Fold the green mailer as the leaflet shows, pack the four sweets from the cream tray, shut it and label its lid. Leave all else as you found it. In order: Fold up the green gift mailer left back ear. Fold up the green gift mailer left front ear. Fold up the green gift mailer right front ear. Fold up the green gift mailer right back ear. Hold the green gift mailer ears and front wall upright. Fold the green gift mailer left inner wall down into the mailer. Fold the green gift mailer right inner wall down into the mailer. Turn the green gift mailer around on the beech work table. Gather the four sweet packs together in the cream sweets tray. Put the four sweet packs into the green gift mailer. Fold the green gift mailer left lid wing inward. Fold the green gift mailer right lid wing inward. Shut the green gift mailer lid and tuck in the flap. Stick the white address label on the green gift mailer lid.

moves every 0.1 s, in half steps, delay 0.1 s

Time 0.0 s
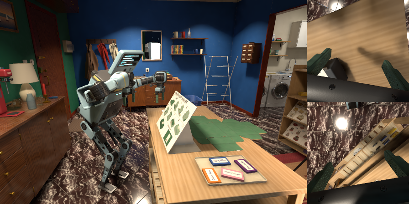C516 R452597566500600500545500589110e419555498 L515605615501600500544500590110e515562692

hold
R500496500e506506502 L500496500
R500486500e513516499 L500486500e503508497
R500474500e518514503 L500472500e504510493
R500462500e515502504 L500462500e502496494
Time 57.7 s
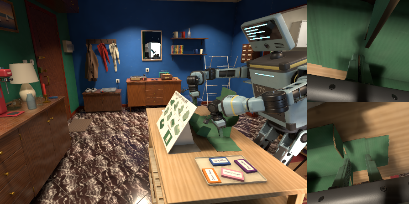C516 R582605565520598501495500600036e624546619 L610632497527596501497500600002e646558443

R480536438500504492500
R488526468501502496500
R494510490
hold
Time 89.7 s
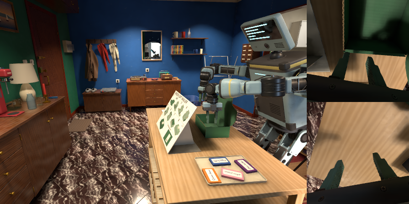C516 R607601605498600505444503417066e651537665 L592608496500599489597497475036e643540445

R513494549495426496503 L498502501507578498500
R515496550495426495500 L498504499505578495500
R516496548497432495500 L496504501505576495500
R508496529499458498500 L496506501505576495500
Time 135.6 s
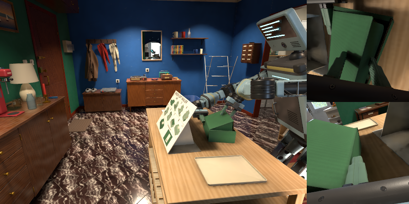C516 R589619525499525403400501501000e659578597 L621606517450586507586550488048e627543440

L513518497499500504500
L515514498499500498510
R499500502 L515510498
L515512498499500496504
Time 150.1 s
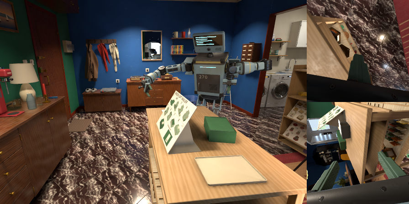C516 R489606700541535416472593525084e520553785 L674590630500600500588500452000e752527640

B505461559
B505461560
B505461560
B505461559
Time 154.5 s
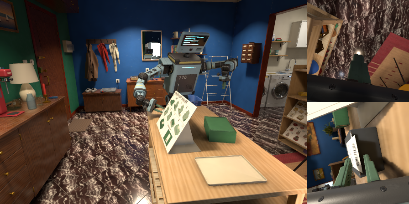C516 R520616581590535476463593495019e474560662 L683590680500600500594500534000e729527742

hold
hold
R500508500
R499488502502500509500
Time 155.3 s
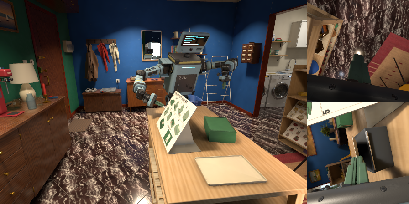C516 R520604581588541475456590495000e468553665 L683590680500600500594500534000e729527742

R502436501499498512500
R500462500
R500486500501500502500
hold
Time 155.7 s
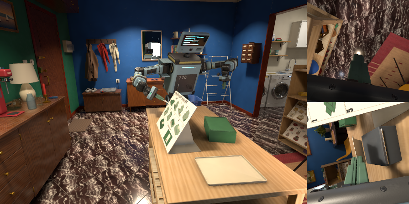C516 R520593582585547475450586494000e464546669 L683590680500600500594500534000e729527742

hold
hold
B501502500
B502507500
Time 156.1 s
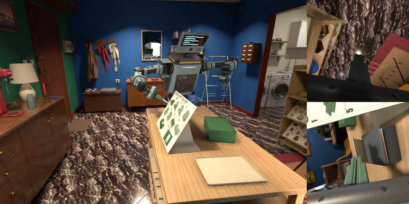C516 R520593582585547475450586494000e464546668 L683590680500600500594500534000e729527742

B503511500
B505515499
B507520499
B508524499
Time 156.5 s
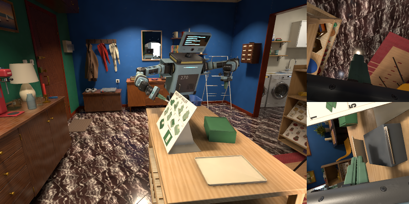C516 R527593582585547475450587494000e471546669 L690590680500600500594500534000e736527742

B508527500
B509529500
B510532499
B511534499
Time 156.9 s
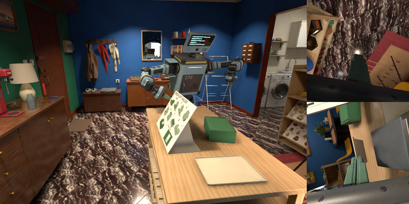C516 R540593583585547475450587494000e485546670 L704590680500600500594500534000e749527742

B512535499
B512536499
B512537499
B512537499
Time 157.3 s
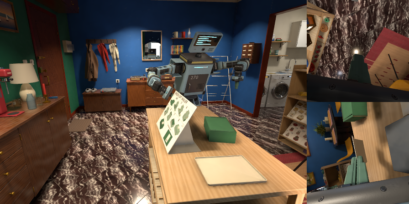C516 R554593583585547475450587495000e497546670 L718590680500600500594500533000e762527742

B511536499
B511535499
B511533499
B510530499
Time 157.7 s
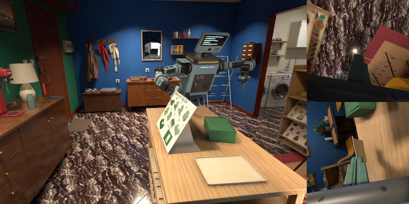C516 R571593584584547475450587495000e514546671 L735590680500600500594500533000e779527742

B509527499
B508525499
B507521499
B505517500
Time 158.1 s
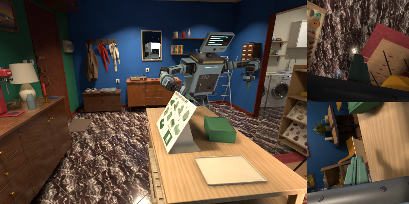C516 R584593584584547474450586495000e529546672 L748590680500600500594500533000e794527742

B504513500
B503509500
hold
B501501499
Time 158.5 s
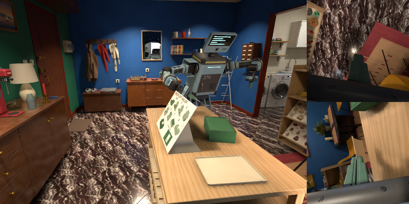C516 R588593584584547474450586495000e533546672 L753590680500600500594500533000e798527742

B502502497
B505504494
B508507492
B510509489
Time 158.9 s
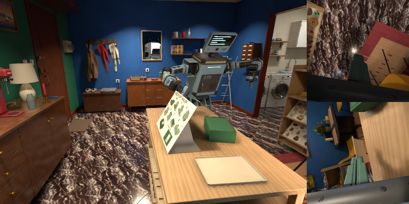C516 R587593584584547473450587496000e534546673 L753590677500600500595500531000e800527738

B512511486
B515513484
B517514482
B519516479
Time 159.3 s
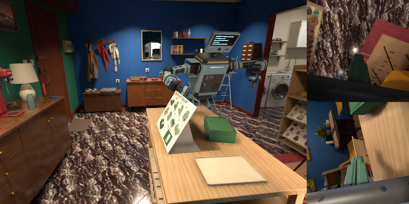C516 R586593583583547469450587498000e537546674 L757590669500600500596500527000e806527727

B521518476
B523520474
B525521472
B528523470
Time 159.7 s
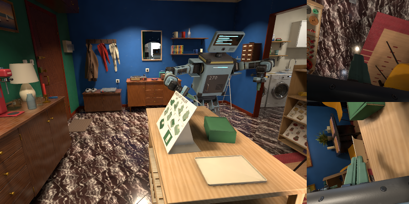C516 R584593583580547463450587502000e543546677 L761590654500600500598500519000e815527708

B530524468
B532526465
B533527463
B535529462
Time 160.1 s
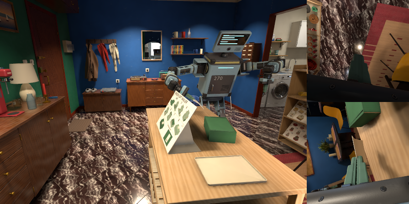C516 R581593581575547454450587508000e550546680 L765590633500600500600500508000e825527682

B536530461
B538531459
B540532457
B541533455
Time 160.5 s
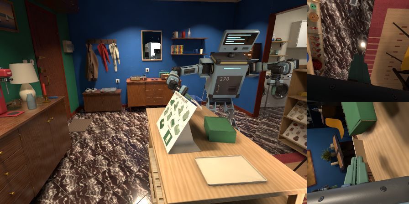C516 R579593580569547445452587514000e560546681 L767590609500600500600500496000e832527649

B542533454
B543534453
B544535452
B545536451
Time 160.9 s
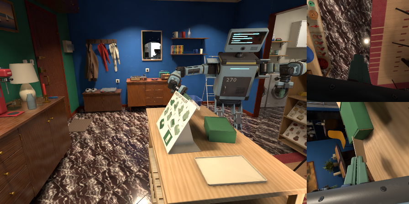C516 R574593579560547436454587521000e571546682 L765590580500600500598500481000e835527611

B546537451
B546537450
B546537449
B547538449
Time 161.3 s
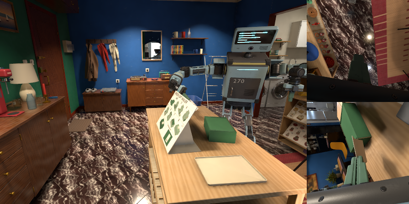C516 R570593579550547427458586527000e583546682 L759590550500600500594500466000e833527570

B547538449
B547538449
B547538449
B547537449
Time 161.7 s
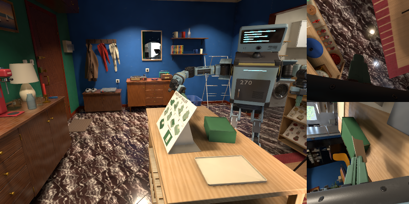C516 R566593580537547420463586534000e595546679 L748590521500600500588500452000e824527529

B547537449
B547537450
B546537451
B545536452
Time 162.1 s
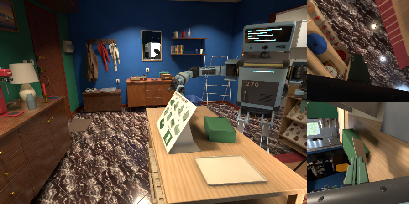C516 R562593581526547416468586538000e603546676 L734590498500600500580500440000e813527499

B544535452
B543534453
B542534454
B541533456
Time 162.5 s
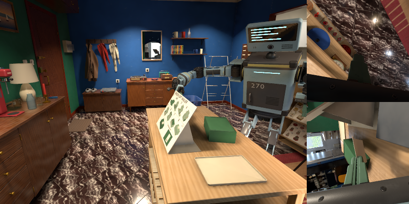C516 R559593582514547413474586543000e613546670 L716590475500600500571500429000e794527465

B539532457
B538531458
B536530460
B535529462
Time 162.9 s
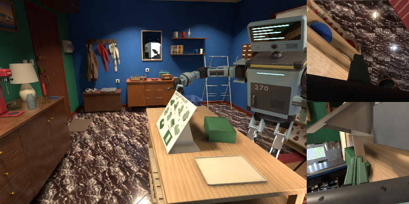C516 R556593584502547412480586546000e621546664 L698590458500600500561500420000e774527436

B533527464
B531525466
B529524468
B528523470
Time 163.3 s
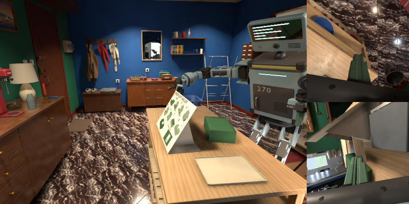C516 R553593586491547412485587548000e628546657 L679590443500600500551500414000e748527410

B526521471
B523520474
B521518477
B519516479
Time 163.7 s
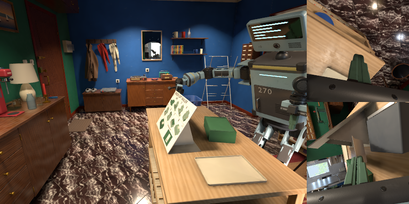C516 R551593587485547413489586549000e631546653 L667590436500600500544500410000e735527399

B517514481
B514512484
B512510487
B510508489
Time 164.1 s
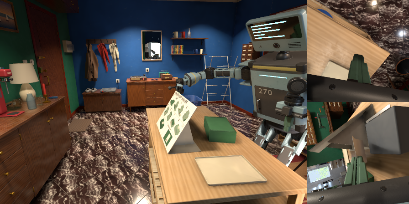C516 R550593589480547414492586550000e634546649 L657590431500600500539500408000e723527390

B507507492
B505505494
hold
hold
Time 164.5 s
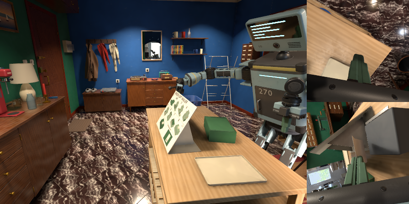C516 R550593589478547415493586550000e635546647 L653590429500600500537500407000e717527386

hold
hold
hold
hold
